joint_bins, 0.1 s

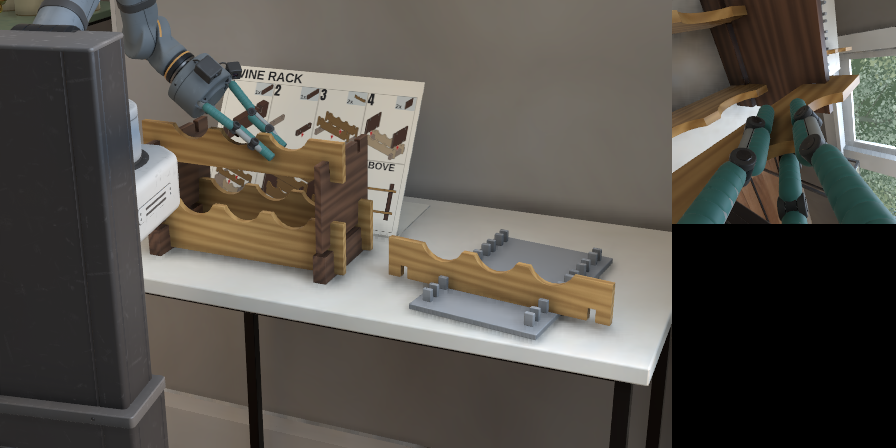R joints -45 44 49 108 135 -71 53, 494 -118 213, -14 -79 -60, 40 -60 69, 20. Torso joints 851. Base. Camera -1254 -669 786, 90 23 -36, 24 -97 -1

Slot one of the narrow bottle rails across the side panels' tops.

128 128 129 128 127 129 129 0 128 128 128 128
